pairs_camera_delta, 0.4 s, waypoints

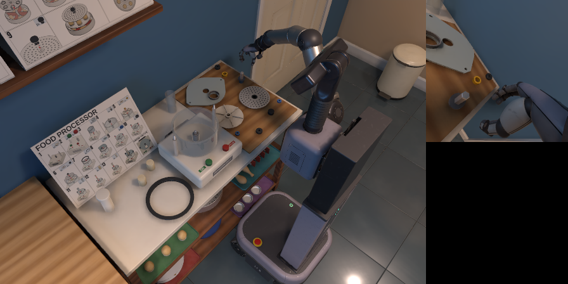R 172 -402 1756, -1 61 80, -82 -46 34, 42, tips 12 12 104, 20 67 106, 5 67 105, -8 34 55. Base. Camera 1257, 0 -61 -80

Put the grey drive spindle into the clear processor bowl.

position x=-18 y=+20 z=-23 rotation rx=-0.2 ry=+2.3 rz=+3.0 grip=+1 thumb thumb_x=-1 thumb_y=-1 thumb_z=+0 index index_x=+0 index_y=+0 index_z=+0 middle middle_x=+0 middle_y=+0 middle_z=+0 ring ring_x=+0 ring_y=+0 ring_z=+0
